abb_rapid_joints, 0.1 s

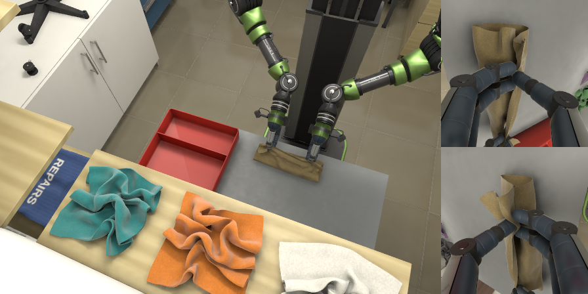R joints -51 -29 96 -84 -46 -75, 347 -104 64, 50 2 -87, -87 1 -50, 0, tips 0 -6 143, 12 6 145, -12 6 145. L joints -59 -24 94 -79 -55 -78, 351 54 71, 50 -2 -86, 86 1 50, 0, tips 0 6 143, 12 -7 145, -12 -6 145. Torso joints 796. Base. Camera 951 33 1183, -42 -24 -88, -38 92 -8
T_ROB_R: MoveAbsJ [-50.6,-29.5,96.0,-84.3,-46.3,-74.9], vmax, fine, tool0;
T_ROB_R: g_MoveTo 0.0;
T_ROB_R: Set_thumb [0.0,-6.2,143.5];
T_ROB_R: Set_index [11.5,6.0,145.3];
T_ROB_R: Set_middle [-11.5,6.0,145.3];
T_ROB_L: MoveAbsJ [-59.3,-24.1,94.2,-79.5,-55.0,-77.5], vmax, fine, tool0;
T_ROB_L: g_MoveTo 0.0;
T_ROB_L: Set_thumb [0.0,5.8,143.2];
T_ROB_L: Set_index [11.5,-6.7,144.9];
T_ROB_L: Set_middle [-11.5,-5.5,144.6];
Set_torso [795.8];
Set_base [0.0,0.0,0.0];

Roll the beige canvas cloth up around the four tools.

T_ROB_R: MoveAbsJ [-51.0,-29.6,96.0,-84.2,-46.7,-74.8], vmax, fine, tool0;
T_ROB_R: g_MoveTo 3.7;
T_ROB_R: Set_thumb [0.0,-13.8,145.0];
T_ROB_R: Set_index [11.5,13.0,146.3];
T_ROB_R: Set_middle [-11.5,12.5,146.3];
T_ROB_L: MoveAbsJ [-59.7,-24.3,94.3,-79.3,-55.5,-77.5], vmax, fine, tool0;
T_ROB_L: g_MoveTo 5.3;
T_ROB_L: Set_thumb [0.0,14.3,144.7];
T_ROB_L: Set_index [11.5,-13.7,146.4];
T_ROB_L: Set_middle [-11.5,-13.6,146.2];
